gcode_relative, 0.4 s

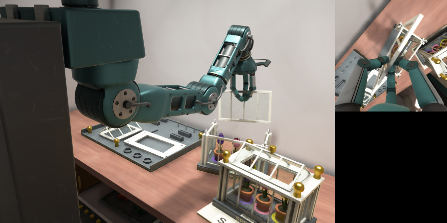R 692 -41 276, 4 -12 -99, -97 -24 -1, 2, tips 0 -15 152, 5 3 151, -6 4 153. Base. Camera -274 -434 573, 74 58 -34, 62 -78 2

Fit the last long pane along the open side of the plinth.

G91 G1 X-1.0 Y0.4 Z-11.9 A5.1 B-1.2 C-2.5 S0.0
